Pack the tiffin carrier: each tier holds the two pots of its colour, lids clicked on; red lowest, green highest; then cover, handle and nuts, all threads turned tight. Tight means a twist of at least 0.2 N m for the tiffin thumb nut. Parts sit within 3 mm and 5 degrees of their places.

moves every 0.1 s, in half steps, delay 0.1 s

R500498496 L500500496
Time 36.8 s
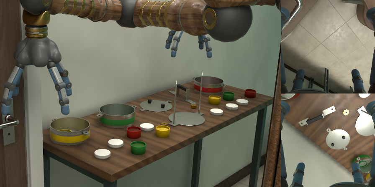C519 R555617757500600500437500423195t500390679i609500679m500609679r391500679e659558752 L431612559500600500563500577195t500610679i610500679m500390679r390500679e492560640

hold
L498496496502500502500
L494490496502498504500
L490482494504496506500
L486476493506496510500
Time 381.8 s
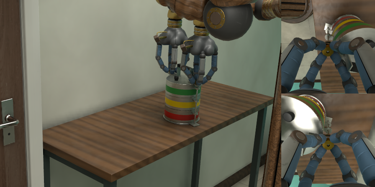C519 R536631723500600500497500600020t500481678i520498677m501520678r481501677e635568754 L559631686500600500400500497019t500519678i520499677m498480677r481501677e481523629

R500510498500542500500i469503479e498512498 L500510498500542500500i469503480m505530480r530497480e496514500
R500510498500544500500i470505480m496468479r530496480e496512498 L500510498500544500500t500478487r530495480e498512502
R500510498500544500500i470507480m495469479e496514498 L500510498500544500500t500479486i469506479m509530479r529493480e498510502
R500508498500542500500 L500510496500542500500e496512500
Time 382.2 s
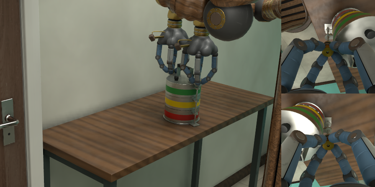C519 R536631723500600500531500595017t500482677i519495676m504519677r481504676e635570753 L559631686500600500405500531017t500517677i519496677m494481677r482505676e481524629

R500508498500536500500i471510481m492470480r530492481 L500508496500538500500t500479487i469508479m512530480r528489481e496514500
R500508498500530500500 L500508496500532500500e496514500
R500508498500518500500i471512481m489470480r529488481 L500508496500518500500i468510478m514530480r528487481e498508500
Ri472513481m487470480r528486481
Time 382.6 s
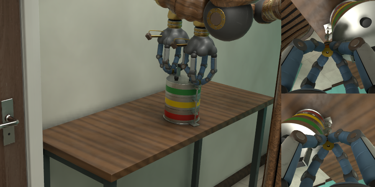C519 R536631723499600500552500586017t500482677i518494676m507518676r483506676e635571753 L559631687500600500415500552017t500517677i519495677m493481676r483506676e481525629

Ri472514481 Lt499479487i468512478m515530480r527485482
Rt501520487i472515481m486470480r528484480
Lt499479487i468513478m516530480r527484482
Rt501520487i472516481m485470480r529483480
Lt499479487i467513477m517530480r527483482
Rt501520487i472517481m483471480r529483480 Lt499479487m517530480
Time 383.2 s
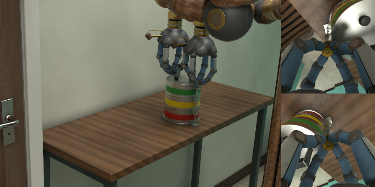C519 R536631723499600500553500585016t500482677i518496676m506518676r483505676e635571753 L559631687500600500415500553017t500517677i519498677m494481676r482504676e481525629

Lt499479487i468512478m518530480r526483482
Rt501521487i472516481m483471480r529482480 Lt499479486m518530479r527491482
R500504498500500498500t501521487 L500506496500498500500t499479486m513530479
R500496498500486498500t501521487 L500498496500486500500t499479486i467510477m511530479
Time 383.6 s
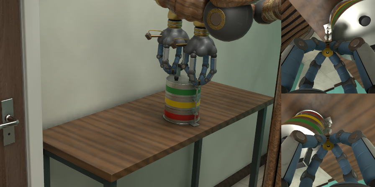C519 R536631723499600500552500585017t500482677i519498677m504518676r482503676e635571753 L559631687500600500415500553017t500517677i519499677m501480677r482497676e481525629

R500490498500476500500t501514492i479507488m492479487r521491487 L500492496498478498500t499486492i478504487m503521488r518497489
Rt500504498i495500498m500495498r506500497 L500490496500486500500t500497499i494501498m500505498r505499498
Rt500500499i501496500m504500500r501504499 Lt500501500i500498500m497500500r499501500
R502492496502502500500t500499500i502497500m504501500r500504499 L502492496500502500500t500501499i501499499m498499499r498501500
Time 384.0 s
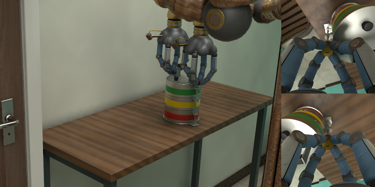C519 R536631724500600500541500591019t500480678i519501677m501519677r480499678e635570753 L559631687500600500409500542019t500518678i520501678m503479678r482497677e481525628

Rt500499499i502498499m502501499r500503499 Lt500501499i501499499m498499499r498501499
R500496496t500498499m501502499r499502499 Lt500501499i501499499m499498499r498500499
Rt500495500i505500500m499506500r494500500 Lt500506500i506500500m499494500r494501500
Rt500494501i506501501m498507501r492498501 Lt500509501i507500501m499493501r493502502
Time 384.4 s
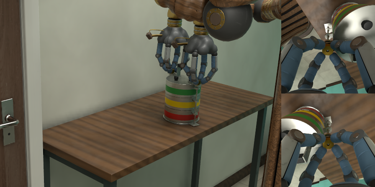C519 R536630723500600500542500591024t500478677i522499677m504522677r479503677e635570753 L559630686500600500409500542024t500521677i522500678m501477677r479497676e481524628

Rt500495501m497506501 Lt500507501r494502502
Rt500497501i504501501m497504501 Lr496502502
Rt500498501m498502501r498499501 Lt500501501m500499501
hold
Lr499500500
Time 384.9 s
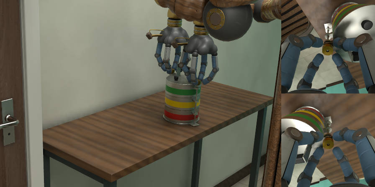C519 R536630723500600500542500591038t500471679i529500678m500529679r471500679e635570753 L559630686500600500409500542039t500529679i529500678m500471679r471500679e481524628

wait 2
R500498498500476502500 L500500496502474500500e500498500
R500500498500450502500t500501500i499500500m500498500r502500500 L500500496502448500500t500499500
R502498498500436500500t500503499i496500499m500495498r505500498 L500498496500436500500t500496498i496500498m500505498r505500498e504492502
R500498496500434500500t500502500i499500500m500498500r502500500 L502498496500436500500t500497500i499500500m500502500r502500500
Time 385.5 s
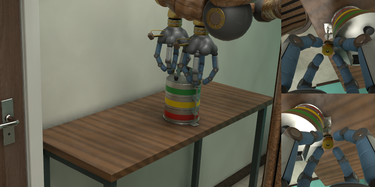C519 R536630724499600500524500597038t500471679i529500678m500529679r471500679e636569753 L559630686500600500403500524039t500529679i529500679m500471679r471500679e481523628

R500498496500458500500t500507500i494500500m500496500r504500500 L502498498500458500500t500495500i493500500m500507500r507500500
R500498496500486500500t500504501i492500501m500497501r503500501 Li494500501m500506501
R500498498t500504500i496500500m500496500r504500500 Lt500493496i489500495m500511495r511500495
Rt500504500i495500500m500495500r505500500 Lt500499500i499500500m500501500r501500500
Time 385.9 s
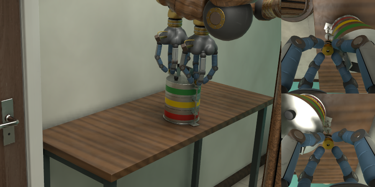C519 R536630723499600500492500600028t500477679i524500679m500525679r475500679e636567754 L559630686500600500400500492028t500524679i524500679m500476679r477500679e481522628

Ri499500500m500495500r505500500 Lt500497501r500500501
Rt500504498i494500497m500495497r506500497 Lt500496499i492500497m500508497r507500497
Rt500511493i482500490m500484490r516500490 Lt500487492i478500488m500522488r520500488
R500500498t500517489i474500484m500476484r524500484 L500500496t500486491i477500486m500524486r522500486
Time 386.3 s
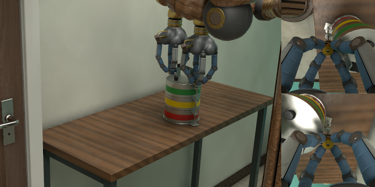C519 R536630724499600500492500600022t500479679i521500679m500521679r479500679e636567754 L559630686500600500400500492022t500521679i522500678m500479678r480500678e481522628

R500506496500506500500i476500485m500478486r522499486 L500506496502506500500m500522487
R500512496500514500500t500520487i470501480m499473482r528499481e500504500 L500512496502514500500t500485491i476501485m501524485r523499486
R500512498500526500500t500521487i469501479m498471481r530498480 L500512498500526500500t500483489i473501483m501527482r526499483e502510504
R500510498500536498500t500521487i469502479m497470480r531497480 L498512498500536500500t500481488i471502481m502529480r529498481e502510504
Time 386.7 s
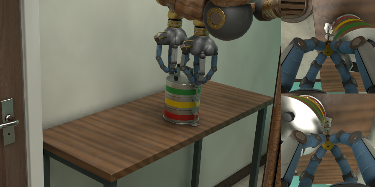C519 R536631723499600500500500600019t500481677i519498677m502520677r480503677e636568754 L559631686500600501400500500018t500520677i519499676m498482677r481502676e481523628

R500510498500542498500r531495480 L498512498500542500500m504529480e498514502
R500510498500546500500i468505479m495470480 L498512498500546500500t500481488i472505481r529495481e498516502
R502510496500544500500m494471481r531493480 L500510498500544500500i472507482m507529481r529493481e500516504
R502508496500540500500i469508479m492471481r530492480 L498510496498542502500i471510481m509528481r527490482e498512502
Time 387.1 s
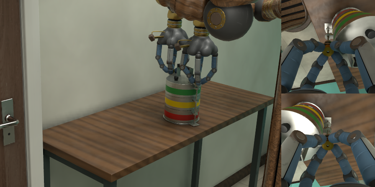C519 R536631724499600500527500596018t500481677i518496677m504519676r481504677e635569753 L560631686500600501404500527017t500519676i519495676m495482676r482506676e481524628

R500508498500536500500 L498510496500538500500i471512481m510527482r527489482e500510502
R500508498500530500500i469510479m490472481r529489480 L498508496500532500500i471515481m512527482r527487482e496514500
R500508496500518498500i470512480m489472482r529488481 L498508496500518500500i471517480m513527482r526486482e498514502
R500508498500508498500i470513480m487473482r529486481 Le500508502
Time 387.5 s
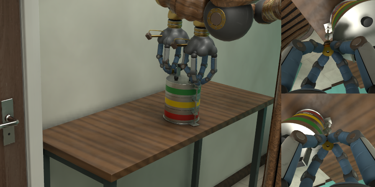C519 R536631724499600500551500586017t500481677i517494676m506518676r482506676e636571753 L560631686500600500415500552017t500519676i519492676m493483675r483507675e481525628

Rt501521487i471514480r529485481 Lt499481488i471519480m515527482r526484482
R502508496500502500500t501521487i471515480m486473482r529484480
Lt499480488i471520480m516526483r526489483
Rt501521486i471516479m485473481r529483479 Lt499480487i471521479
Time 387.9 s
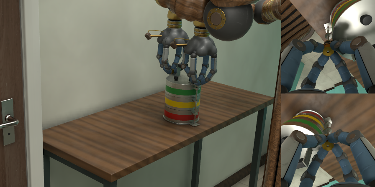C519 R536631724499600500554500584017t500482677i517494676m506518676r482506676e635571753 L560631686500600500415500553017t500520676i519493676m493483675r483501675e481525628

L496508498500504500500t499480487m517526483
Rt501521486i471517479m484473481r529482479 Lt499480488i470521479m518526483r526490483
Lt499480487i470522479r526489483
Rt501521486i471518479r529482479 Lt498480487m518526482
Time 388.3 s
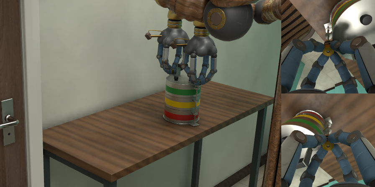C519 R536631723499600500553500585017t500482677i517496676m504518676r481504676e635571753 L560631686500600500416500554017t500519676i519500677m494483676r483500676e481525628

R502504498500498500500t501521487m485472481r529482479 L498506496500496500500t498480487i470516478m519526482
R502496498500484500500t501521487m485472481 L498496496500482502500t498481488i469509478m519527481r525492483
R502490496500476500500t501513492i480505488m496482490r520493488 L498492496500478502500t499488493i481503488m509518489r516497490
Rt500502498i496497498m500497498r505502498 L498492496500488500500t500498499i496500498m500503499r502501499
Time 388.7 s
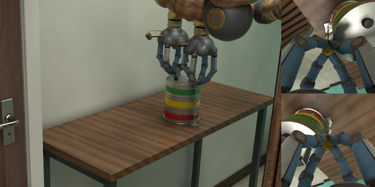C519 R536631724499600500545500589017t500482677i517503677m500519676r480497677e636571753 L559631686500600500411500545017t500520676i521507677m497483676r484497675e481525628

Rt500499500i501496500m503500500r501504500 Lt500501500i499497500m497499500r498502501
R500492494500502500500t500499500i501496500m503501499r500504499 Li500498500m498499500r497502501
Rt500498500i501496499m502501499r500504499 Lt500501499i500498499m499498499r497501500
Rt500497500i502497499m501501499r499503499 Lt500502499i501499498m500498499r497501499
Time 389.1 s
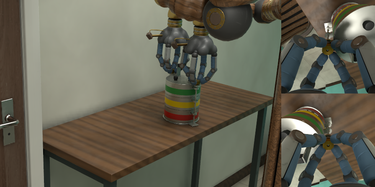C519 R536630724499600500542501591022t500480677i520500678m503522677r478501678e636570753 L559630686500600500409500542021t500522677i523506678m495481676r481498676e480524628

Rt500494501i507499500m499504500r495501500 L502498498t500503499i502499499m500497500r496500500
Rt500494501i508501501m498507501r492499501
Rt500495501i507502502m497506501r494498501 Lt500500501
Rr497498501 Lt500499500
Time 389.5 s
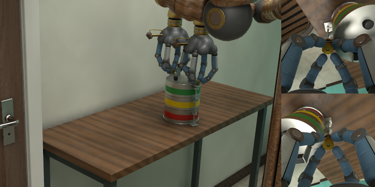C519 R536630724499600500542501591034t500474678i526498677m502527678r473502678e636570753 L559630686500600500409500542027t500525676i525505677m495478676r478499676e481524628

Rt500498501m499501501r499499501
Lm500499500
Lt500503501i502498500m503496501r496501501
Lt500504502i503497501m504494502r495501502
Lt500504502i503497501r495501502
R502498498502492500500 L500498496502492500500t500503502m503496502
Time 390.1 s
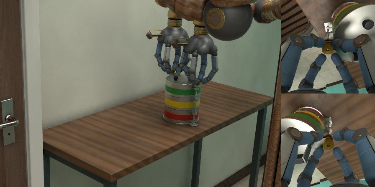C519 R536630724499600500542501591038t500471679i528500679m501529679r471501679e636570753 L559630686500600500409500542031t500526677i526503677m497475677r475499677e481524628

R502498498502470498500 L498498496502470500500i502498501r498500501e500494498
R502498498502450498500t500502499i499500499m499498499r502499499 L496498496500450500500i501499500m501500500r500501500
R502498498500436500500t500505498i494500498m499494498r506499498e498484502 L498500496500436500500t500496498i495499498m500505498r505500498e502494500
R500498496500440500500t500504500i497500500m500497500r504500500 L500500496500440500500t500496500i497500500m500503500r503500500
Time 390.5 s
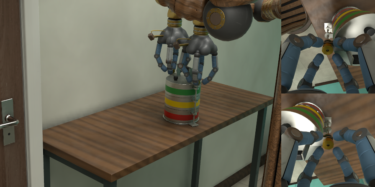C519 R536630724500600501522499598038t500471679i528500678m500529679r471500679e635569753 L559630686500600500402500522038t500529679i529500678m500472679r472500678e481523628

R500496496500468500500t500508501i493500501m500493501r508500501 L502498496500468500500t500491500i492500501m500508501r508500501
Rt500503501i498500501m500498501r503500501 Lt500498499i498500499m500503499r502500499
R500498498500500500500t500505500i496500500m500496500r505500500 Lt500489495i484500492m500517492r517500492
Rt500503499i497500499m500497499r504500499 Lt500481489i473500483m500527483r527500483
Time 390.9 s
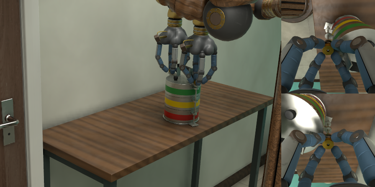C519 R536630724500600500494500600025t500478679i523500679m500523679r478500679e635567754 L559630686500600500400500494024t500523678i523500678m500479678r479500678e481522628

Rt500509495i488500494m500488494r513500493 Lt500484492i478500488m500521488r522500488
Rt500511494i486500492m500485492r516500491 Lt500483491i476500486m501523486r523500486
Rt500512493i485500491m500484491r517500490 Lt500482489i473501484m501526484r526500484
R500500498500502500500t500513493i483501491m500482490r519500489 L500500498500502500500t500479487i470501481m501529481r529500481
R500508498500508500500t500515491i480501488m499479487r522500486 L500510498500508500500
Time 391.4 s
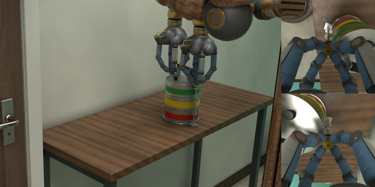C519 R536630724500600500494500600020t500480678i520499677m500520678r480500678e635567754 L559630686500600500400500494018t500520677i520500676m499482676r482500676e481522628

R500514498500518500500t500518489i476501485m499475484r526499483 L500514498502518500500
R500512498500530500500t500520488i473501483m498472482r529499481 L500514498500530500500m502528481r529499481e498512502
R500512498500538500500t500522486i470502480m497469479r532498479 L500514498500538500500e502510504
R500512498500542500500i470504480r532497479 L500514498500544500500e498514502
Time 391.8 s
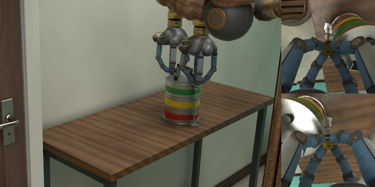C519 R536631724500600500507500600019t500481677i519498677m503520677r481502677e635568753 L559631686500600501400500507018t500520677i519498676m497482676r482502676e481523628

R500510498500544500500m494469479r532495479 L500514498500546500500e496520502
R500510498500544500500i470507481m493469480 L500512498498544500500e496518502
R500510498500540500500 L498510496498540500500e496514500
R500508496500536500500i471510481m491470481r531492479 L498510496500534500500e498510500
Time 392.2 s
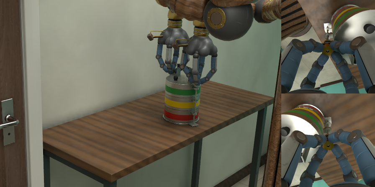C519 R536631724500600500539500592017t500482677i518494676m504519676r481504677e635571753 L559631686500600500408499539016t500519677i519492676m494484675r484506675e481524628

R500508496500528500500 L498510496500526500500e498508500
Ri472513481m488471481r530488479 L498510496500514500500i472511481r526492482
hold
R500508498500502498500i472515481m486471480r530485479 L498508496500502500500i472514482m511525484r525491483
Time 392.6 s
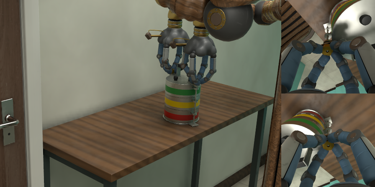C519 R536631724500600500555500583017t500482677i518494676m506518676r482506676e635572753 L559631686500600501417499555014t500519677i518489675m492485674r485507674e481524628

hold
Rt501522486i472516481m485471481r530484479 Li473515482r525490483
hold
Rt501522486i472516481m485471480r530483479 Li472516482m512524484
hold
Rt501522486m485471480r530483478 Li472517481m513524483r525489483
hold
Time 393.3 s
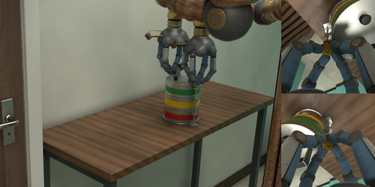C519 R536631724500600500555500584017t500482677i518498676m504518676r482503677e635572753 L559631686500600501417499555014t500519677i518490675m492485674r485507674e481524628

R500504496500498500500t501522486i472515481m485471480r530483478 L498506496500496500500i472519481m514524483
R500496496500484500500t501522486m485471480 L498498496500482500500
R500490496500478500500t501514492i482504490m496481489r521495488 L498492496500476500500t500487493i481508489m504515491r516493491
R502490496502488500500t500502499i497498498m501496498r504502498 L496492496500486500500t500498499i496501499m500503499r503499499
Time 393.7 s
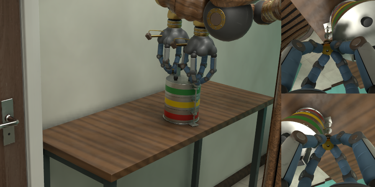C519 R536631724500600500546500589017t500482677i518502677m500519677r481497677e635572753 L559631686500600501412499548015t500519677i519491676m494485674r485506674e481524628

R502492496t500499500i501496500m503500500r500504500 Lt500501500i499498499m498500500r499501500
Rt500499499i501497499m502501499r500504499 Lt500502500i500499499m499500499
Rt500499499i501498499m502501499r499504499 L500496496500500500500t500502500i500500499m499500499r499501499
Rt500498499i502499499m501502499r499502499 L500498496t500502500i501500499m500499499r499500499
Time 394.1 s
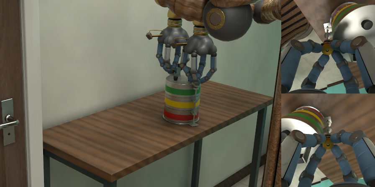C519 R536630724500600501544499590022t500479677i521499677m503521677r479501678e635571753 L559630686500600500410500544020t500522677i521489676m492482675r482507675e480524628

Rt500493500i506500500m499506500r494500500 Lt500503500i503501499m500497499r497500499
Rt500493501i507501501m498508501r493499501 Lm501497499r497500499
Ri506501502m497506502 Li502500500r498500500
Rr496499501 Lt500502500i503504502m503495502r496497502
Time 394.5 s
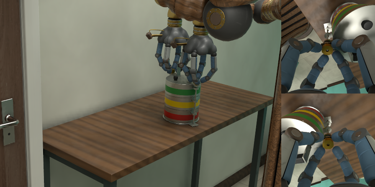C519 R536630724500600501544499590035t500473678i526499677m502527677r474501678e635571753 L559630686500600500410500544025t500524677i523490675m492480674r480507674e480524628

Rt500499501r498499501 Lt500503501i504507503m505494504r494495504
Lt500504501i504508503m506493504r493495504
Ri501501501 Li503505501r495496502
Li502503501m503497501r497498501
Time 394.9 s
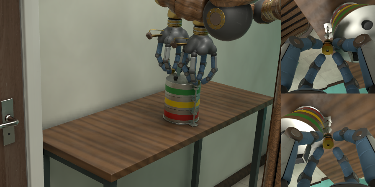C519 R536630724500600501544499590038t500471679i528499678m500529678r471500679e635571753 L559630686500600500410500544034t500528678i527497678m498474678r474502678e480524628

Lm502498501
R500498496500490500500e500494502 L500500496500490500500
R500498496498468500500e500488502 L500500496500468500500i501501500r499499500e500496500
R500498498498448500500t500501500i498500499r501500500 L500498496500448498500i499501500m500501500r501499500
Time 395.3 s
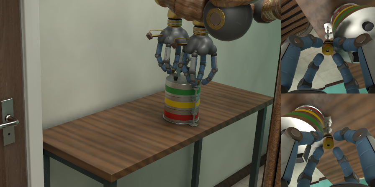C519 R536630724500600500534500594038t500471679i529500679m500529678r471500679e635569753 L558630686500600500406500534038t500529678i529499679m500471679r472501678e480523628

R500498498500436502500t500504498i493500497m500495498r506500498 L500498496500436498500t500497499i494501498m500506498r506499498e502494500
R500498498500440502500t500504500i496500500m500497500r504500500 L500500496500440500500t500497500i496500500m500504500r503500500
R500498498500468500500t500504500i492500500m500492500r508500500 L500498498500468500500t500492501i496500501m500504501r507500501
R500498496500492500500t500503501i498500501m500492501r503500501 L500498498500492500500t500492501i497500501m500503501r502500501
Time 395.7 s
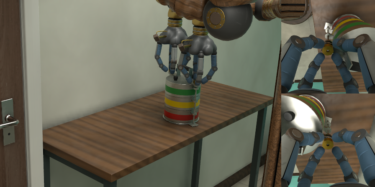C519 R536630724500600500496500600031t500475678i525500678m500526678r475500678e636568754 L559630686500600500400500496031t500526678i525500678m500475678r475500678e481521628

Rt500504500i496500500m500496500r505500500 Lt500496500i495500500m500505500r504500500
Rt500504500i496500500m500496500r504500500 Lt500498499i497500499m500503499r503500499
Rt500501499i498500499m500496498r504500498 L502500496t500492495i488500494m500511494r512500494
Rt500509494i486500492m500483491r516499491 Lt500488493i483500490m500516490r517500491
